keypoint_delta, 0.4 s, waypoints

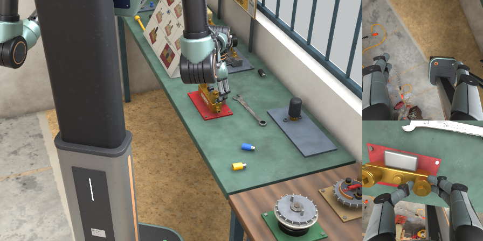R 111 974 1478, 0 100 1, 55 0 -84, 28, tips 0 -25 145, 12 17 145, -12 23 146. L -418 848 1617, -2 97 26, 96 8 -25, 126, tips 0 75 145, 12 -74 147, -12 -74 147. Base. Camera 1043, -1 59 81, 100 1 0

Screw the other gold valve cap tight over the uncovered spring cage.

R498501500488499511509499485t500494499i500515500m500507500 L499500500500500499500501499 B500500500
